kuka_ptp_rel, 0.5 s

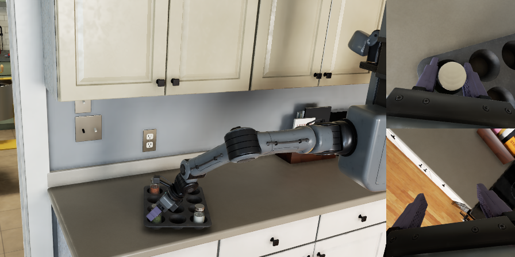R joints 67 119 -18 140 -72 49 -105, 274 -359 434, 42 33 -85, 86 -45 25, 94. L joints 67 106 -104 97 -24 -23 -53, 313 761 55, 38 48 -79, 79 -62 0, 45. Torso joints 585. Base. Camera -1091 1113 887, 90 -31 -31, -31 -95 6

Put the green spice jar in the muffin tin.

L: PTP_REL {A1 0.06, A2 2.09, A3 1.42, A4 2.81, A5 -1.57, A6 -0.82, A7 0.09}
L: GRIP(93.4)
